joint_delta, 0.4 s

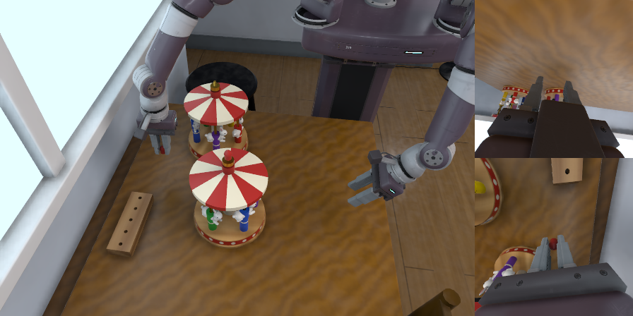R joints 51 63 21 58 0 36 124, 376 -577 106, 1 -1 -100, 8 -100 1, 17. L joints -15 58 35 69 76 36 31, 446 -48 85, -4 -58 -81, 100 -7 -1, 42. Torso joints 815. Base. Camera 1054 -267 829, -68 -10 -73, -14 99 0

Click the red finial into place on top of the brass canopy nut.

R511268546686502505528483 L500499501500501500499500 B500500500
